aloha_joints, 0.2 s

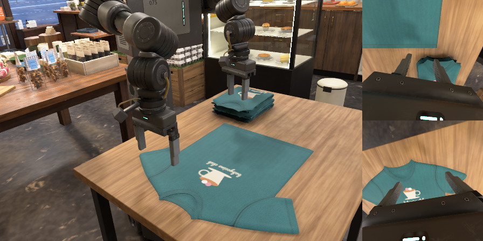R joints 99 21 -128 44 -70 31 11, 673 -371 112, 0 0 -100, -96 -27 0, 110. L joints 112 -6 -127 81 -53 27 -89, 552 10 139, 0 0 -100, -100 -3 0, 55. Torso joints 720. Camera 1255 -646 509, -77 46 -44, 54 84 -6
[1.948, -0.106, -2.218, 1.418, -0.933, 0.472, -1.554, 0.50, 1.722, 0.362, -2.239, 0.770, -1.222, 0.536, 0.185, 1.00, 0.720]

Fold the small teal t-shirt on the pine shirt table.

[1.910, -0.117, -2.218, 1.368, -0.950, 0.464, -1.480, 0.47, 1.722, 0.363, -2.239, 0.770, -1.222, 0.536, 0.185, 1.00, 0.720]
